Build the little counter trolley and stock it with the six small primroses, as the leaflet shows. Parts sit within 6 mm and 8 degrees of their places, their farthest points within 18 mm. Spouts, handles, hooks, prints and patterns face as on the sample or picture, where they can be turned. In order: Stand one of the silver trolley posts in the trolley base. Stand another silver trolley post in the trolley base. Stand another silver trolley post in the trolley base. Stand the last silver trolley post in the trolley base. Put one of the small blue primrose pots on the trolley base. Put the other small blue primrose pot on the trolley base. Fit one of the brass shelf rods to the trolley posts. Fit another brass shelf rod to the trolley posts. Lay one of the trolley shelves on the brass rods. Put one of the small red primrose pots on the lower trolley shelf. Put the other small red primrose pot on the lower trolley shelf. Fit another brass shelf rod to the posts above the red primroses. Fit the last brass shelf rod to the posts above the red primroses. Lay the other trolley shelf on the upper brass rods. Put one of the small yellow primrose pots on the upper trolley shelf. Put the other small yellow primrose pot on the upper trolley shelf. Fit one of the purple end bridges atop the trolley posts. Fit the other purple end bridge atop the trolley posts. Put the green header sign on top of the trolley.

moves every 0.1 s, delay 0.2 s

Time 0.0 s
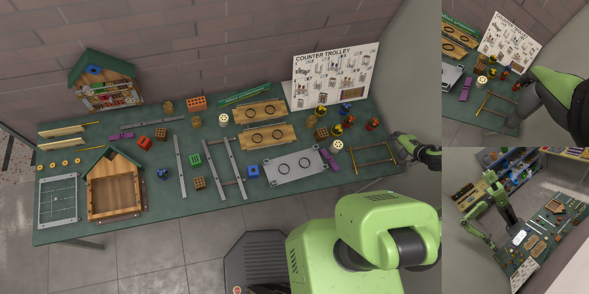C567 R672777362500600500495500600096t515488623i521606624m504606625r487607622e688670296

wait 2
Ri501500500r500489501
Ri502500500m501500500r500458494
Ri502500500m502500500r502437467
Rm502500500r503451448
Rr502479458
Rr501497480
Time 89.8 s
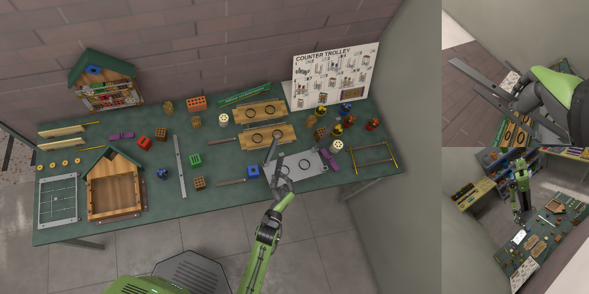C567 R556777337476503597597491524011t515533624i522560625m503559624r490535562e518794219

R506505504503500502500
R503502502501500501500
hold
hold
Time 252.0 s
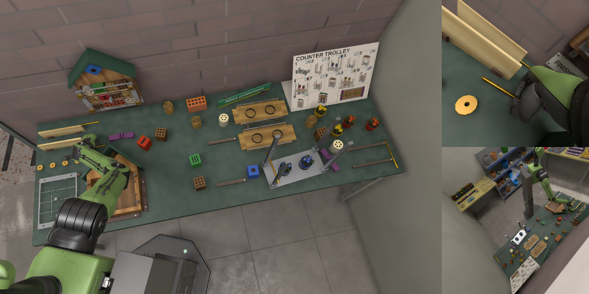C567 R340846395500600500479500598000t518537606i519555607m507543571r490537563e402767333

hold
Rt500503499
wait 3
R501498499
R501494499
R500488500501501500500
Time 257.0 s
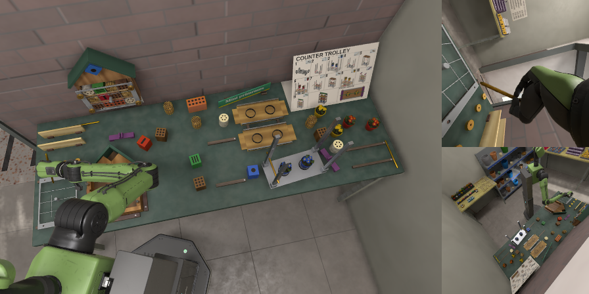C567 R315801354450566556413467463000t518537606i519554608m507543571r490535564e432764332

R513496475513487503500
R514496475513487504500
R516496474514488504500
R518496474514488504500
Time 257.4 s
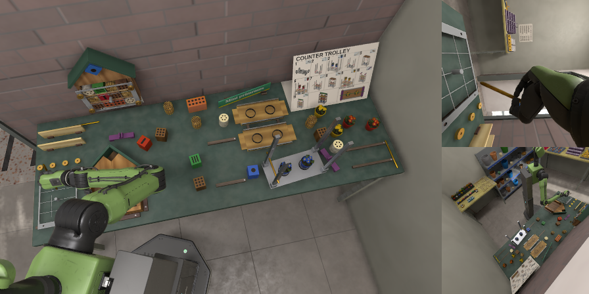C567 R319799343437553557424473440000t518536606i519554608m507543571r490535564e440763329

R521496473514489505500
R523496473515489505500
R525495474515490505500
R527495474515490506500
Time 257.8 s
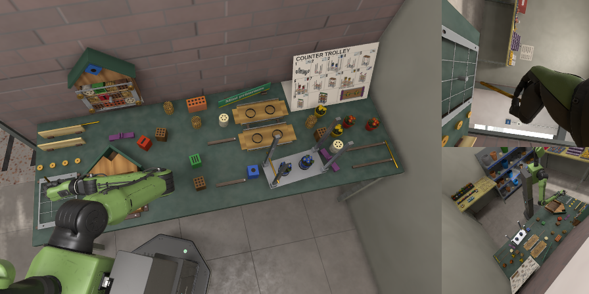C567 R326797331424536554437483424000t518537606i519554608m507543571r490535564e449761324

R529495474514491506500
R530494476514492506500
R527494480512494506500
R523495484510495505500
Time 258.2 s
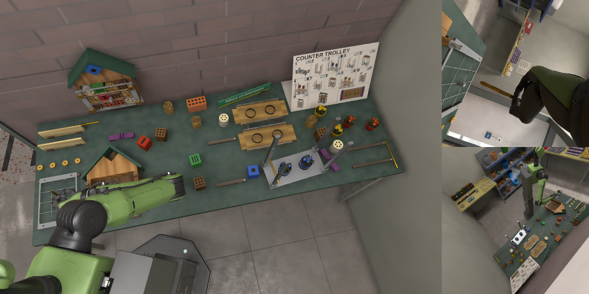C567 R336795321416520550448495415000t518537606i519554608m507543571r490535564e457758320

R516496490507497503500
R509498494504498501500
R504499497
hold
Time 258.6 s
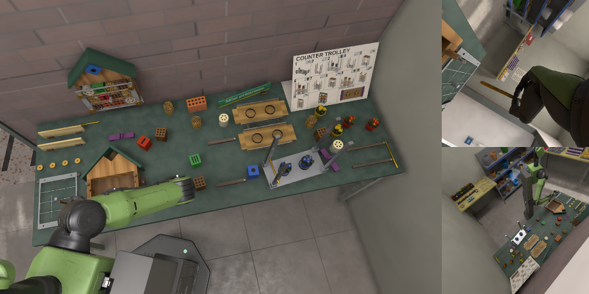C567 R346792314411507546455506411000t518537606i519554608m507543571r490535564e465753317

hold
hold
B498500501
B494500502
B488500503
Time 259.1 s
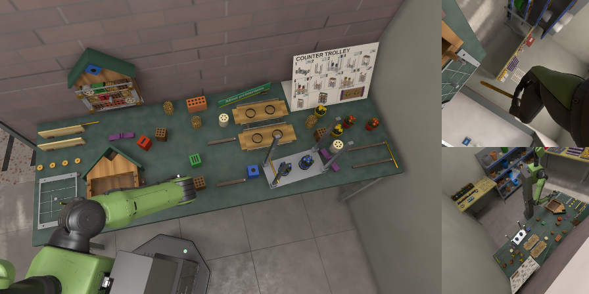C567 R347792313411506545455507411000t518537606i519554608m507543571r490535564e466752317

B481500504
R502499500501500501500 B473500506
B467500507
B461500508
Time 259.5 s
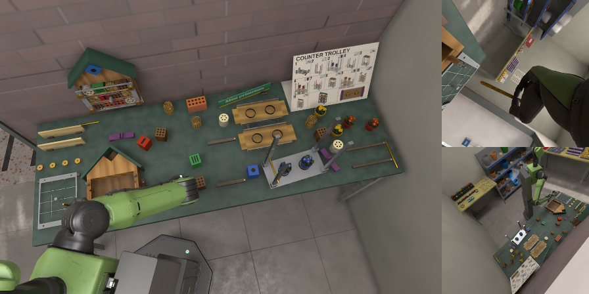C567 R352792311411507544456507410000t518537606i519554608m507543571r490535564e472752316

B456500510
B451499512
B446499513
B441499512
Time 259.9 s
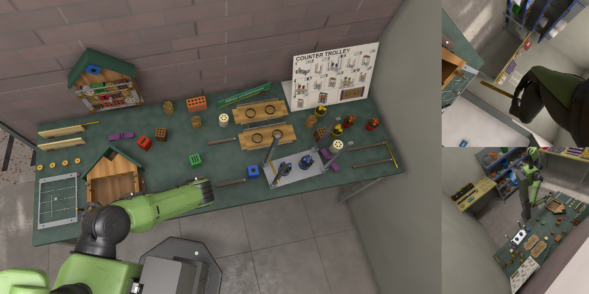C567 R367792306409506542459507409000t518537606i519554608m507543571r490535564e488752314

B437499512
B434499514
B431499514
B429499515
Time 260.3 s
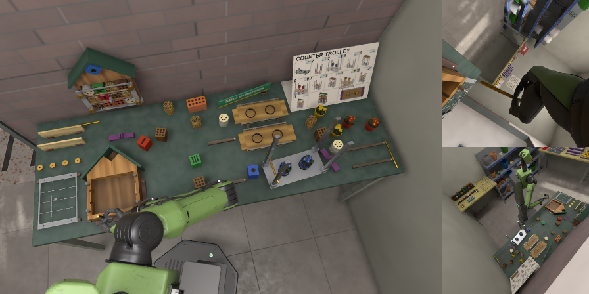C567 R386792300408506539462507408000t518537606i519554608m507543571r490535564e505752312

B427499516
B427499516
B426499516
B426499516
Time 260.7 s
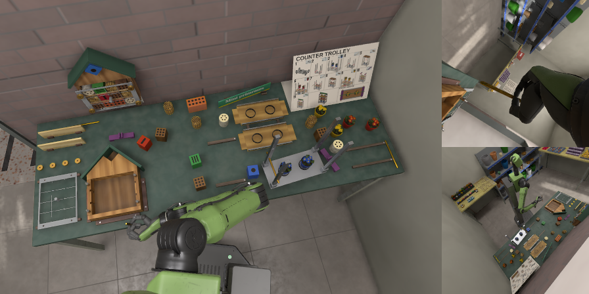C567 R417792292406506534467507406000t518537606i519554608m507543571r490535564e538752310

R500500500 B427499516
B429499515
B431499515
B434499514
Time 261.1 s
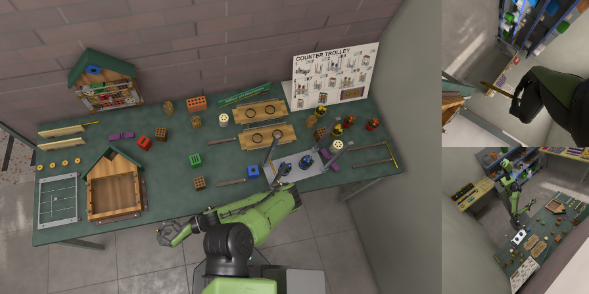C567 R446792286405505529471507405000t518537606i519554608m507543571r490535564e566752310

B437499514
B441499513
B445499511
B449500510
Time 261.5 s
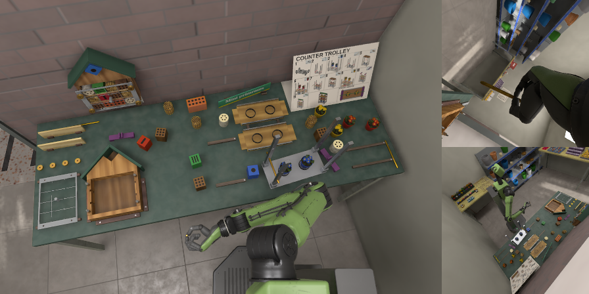C567 R468792283404505526475507404000t518537606i519554608m507543571r490535564e584752311

B455500509
B461500509
B467500508
B473500507
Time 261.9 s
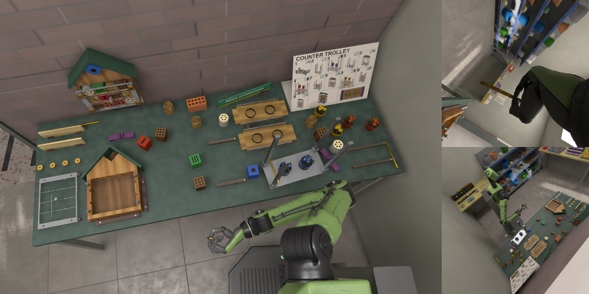C567 R491791280403505522478507403000t518537606i519554608m507543571r490535564e607752312

B480500505
B486500503
B493500502
B495500497
